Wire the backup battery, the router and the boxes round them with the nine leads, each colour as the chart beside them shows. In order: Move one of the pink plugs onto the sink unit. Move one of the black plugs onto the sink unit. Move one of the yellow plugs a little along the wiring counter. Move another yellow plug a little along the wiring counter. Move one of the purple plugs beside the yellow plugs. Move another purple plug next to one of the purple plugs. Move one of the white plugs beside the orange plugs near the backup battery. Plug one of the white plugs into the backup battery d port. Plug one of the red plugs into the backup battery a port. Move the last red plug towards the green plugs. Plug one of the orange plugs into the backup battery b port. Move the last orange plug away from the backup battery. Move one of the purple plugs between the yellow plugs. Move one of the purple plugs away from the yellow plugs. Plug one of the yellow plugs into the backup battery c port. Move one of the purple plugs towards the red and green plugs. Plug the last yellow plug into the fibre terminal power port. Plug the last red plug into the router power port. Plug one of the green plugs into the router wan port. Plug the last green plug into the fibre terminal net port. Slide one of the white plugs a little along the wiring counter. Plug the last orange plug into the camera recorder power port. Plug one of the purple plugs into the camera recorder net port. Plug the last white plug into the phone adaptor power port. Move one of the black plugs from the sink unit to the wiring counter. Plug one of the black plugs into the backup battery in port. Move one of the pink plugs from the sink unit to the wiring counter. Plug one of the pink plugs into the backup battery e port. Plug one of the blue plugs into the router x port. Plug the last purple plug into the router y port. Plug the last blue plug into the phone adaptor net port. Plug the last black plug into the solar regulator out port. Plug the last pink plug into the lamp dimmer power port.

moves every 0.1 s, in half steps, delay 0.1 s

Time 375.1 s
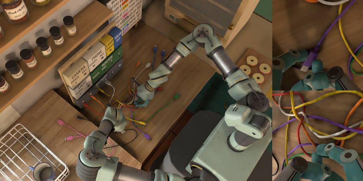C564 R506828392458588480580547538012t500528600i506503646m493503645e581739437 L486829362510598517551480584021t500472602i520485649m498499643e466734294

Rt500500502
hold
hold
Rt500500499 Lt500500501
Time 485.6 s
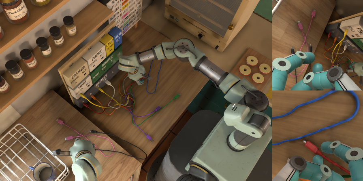C564 R515827432535592519419540457024t500528602i514507647m487508646e560747422 L449760320472576558467435569021t500472601i512493646m489493646e481731219

R504498502499490498500
R504500505499482498500
R502500506500476497500
R502500506502474499500 Lt500500501
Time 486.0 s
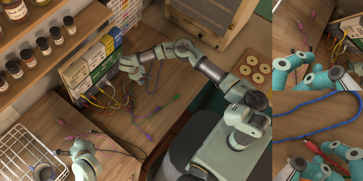C564 R515828433534592521423540451024t500528602i514507647m487508646e561747423 L449760320472576558467435569020t500473600i512493646m489493646e481731219

R503500503502480499500 Lt500499501
R503498503500488500500 Lt500499502
R503498500 Lt500499502
hold
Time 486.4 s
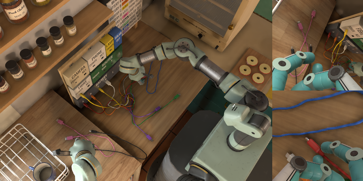C564 R515828433533591525427541445024t500528602i514507647m487508646e561746423 L449760320472576558467435569021t500472602i512493646m489493646e481731219

Lt500501498
hold
Ri487493494m512493495
hold
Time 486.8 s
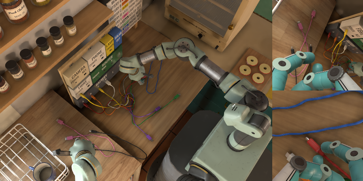C564 R514828433533591524427541445021t500528602i512506646m488507646e561746423 L449760320472576558467435569020t500473600i512493646m489493646e481731219

Ri487493494m512493494
Ri486495492m513494492 Lt500500501
Ri485496492m514495492 Lt500499501
Ri486497492 Lt500499502
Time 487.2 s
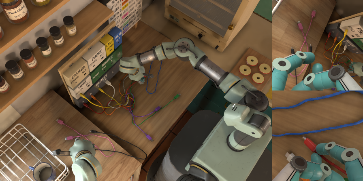C564 R514828433533591524427541445014t500528602i508501644m491502644e561746423 L449760320472576558467435569020t500472600i512493646m489493646e481731219

Ri487499493m514497493 Lt500499502
Rt500500498
Rt500499497 Lt500501498
hold
hold
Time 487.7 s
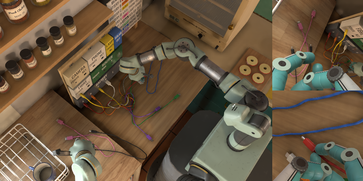C564 R514828433533591524427541445014t500527600i508500644m491501644e561746423 L449760320472576558467435569020t500472600i512493646m489493646e481731219

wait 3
R506490500 Lt500499501
R506482500 Lt500499502
R507468499502498499500 Lt500499502
R505458496504494499500
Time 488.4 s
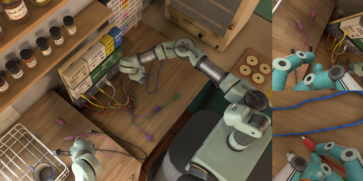C564 R515827433533591524427541445014t500527600i508500644m491501644e561745423 L449760320472576558467435569021t500472601i512493646m489493646e481731219

R504452489510484497500 Lt500500498
R502452480516476494500
R500454472522468495500 Lt500501498
R497456466525466495500
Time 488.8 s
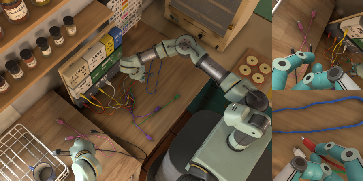C564 R515820432532589532433545441014t500527599i508500644m491501644e560738422 L449760320472576558467435569021t500472600i512493646m489493646e481731219

R496458464527462495500
R496460464527460495500 Lt500500501
R494462465527460498500
R493462467527458501500 Lt500499502
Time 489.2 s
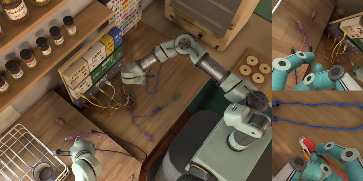C564 R514813427525582551448556436014t500527599i508500644m491501644e557731418 L449760320472576558467435569020t500472600i512493646m489493646e481731219

R491462468525458502500 Lt500499502
R490464469527456504500
R487464472521456506500 Lt500501498
R484464474518454509500
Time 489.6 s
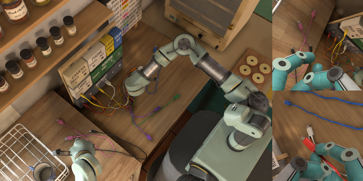C564 R511807422510574567462565434013t500527599i508500644m491501644e555724413 L449760320472576558467435569021t500471602i512493646m489493646e481731219

R481464477512454511500 Lt500501498
R479464478509452514500
R476466481506452513500
R473468483504450515500 Lt500500501
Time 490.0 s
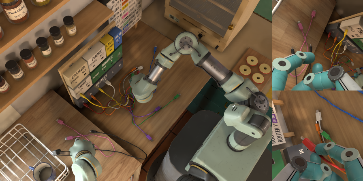C564 R507802418488569572476568431013t500527599i508500644m491501644e558718413 L449760320472576558467435569020t500472600i512493646m489493646e481731219

R470470483502450514500
R469470484500450516500 Lt500499502
R466472484500450516500 Lt500499502
R464472486500450516500
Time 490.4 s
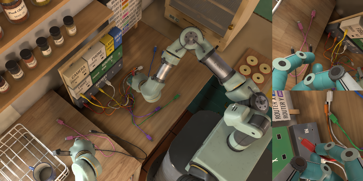C564 R501797416463566566490567427013t500527600i508500644m491501644e563715418 L449760320472576558467435569020t500472601i512493646m489493646e481731219

R463474487499448514500 Lt500500498
R463474487497450515500e546510542 Lt500501497
R460476487496450514500e540494529 Lt500501498
R457478484496452514500e517448486
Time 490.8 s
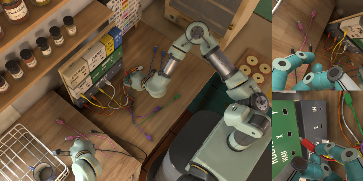C564 R494794413442562552505567426013t500527599i508500644m491501644e570716424 L449760320472576558467435569020t500472600i512493646m489493646e481732219

R468482487496462508500e498426457
R482488491e490438457 Lt500500501
Re494470477
Lt500499502
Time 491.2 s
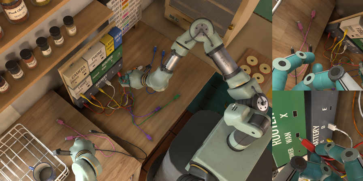C564 R488791411430560538517566427013t500527599i508500644m491501644e570706418 L449760320472576558467435569020t500472600i512493646m489493646e481732219

hold
hold
Lt500501498
hold
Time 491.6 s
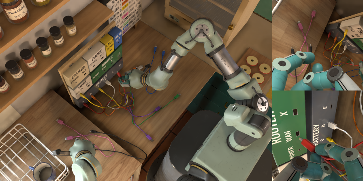C564 R488791411430560538517566427013t500527599i508500644m491501644e570705418 L449760320472576558467435569021t500471602i512493646m489493646e481731220

hold
hold
hold
R500498500498498501500e502512509 Lt500500501
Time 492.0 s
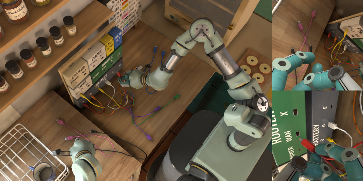C564 R488791411430560538517566427013t500527599i508500644m491501644e570705418 L449760320472576558467435569020t500473600i512493646m489493646e481732219

R499496498498496501500e506520516 Lt500499501
R497496497e507520518 Lt500499502
Re503514510 Lt500499502
hold
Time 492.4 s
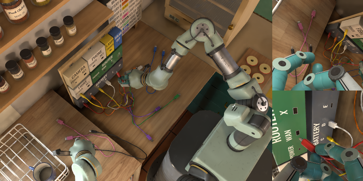C564 R487791410429560536518566427013t500527600i508500644m491501644e571707420 L449760320472576558467435569021t500472601i512493646m489493646e481732219

Lt500501498
hold
hold
R499496498500496500500e506520516
R496496498500492500500e512536529
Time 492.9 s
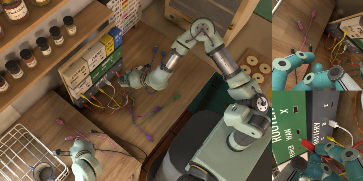C564 R487791410429560536518566427013t500527599i508500644m491501644e571708421 L449760320472576558467435569020t500473600i512493646m489493646e481732220

R496496498e513536531 Lt500500501
Re508524519 Lt500499501
R500496500500498503500 Lt500499502
R502496499 Lt500499502
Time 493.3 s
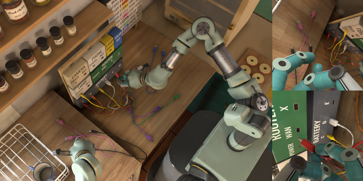C564 R486791410428561534521565427013t500527600i508500644m491501644e573712424 L449760320472576558467435569020t500472601i512493646m489493646e481732219

hold
Lt500500498
R499496498499498498500 Lt500501497
R492496494496494495500 Lt500501498
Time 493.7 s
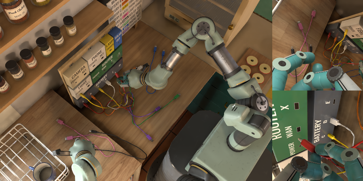C564 R486791410427560534521566427013t500527599i508500644m491501644e573713425 L449760320472576558467435569021t500472601i512493646m489493646e481732219

R478494487491486492500e503516510
R462492477485474489500e503516510
R448490473482466484500e497510503 Lt500500501
R439486468479462481500e483496486
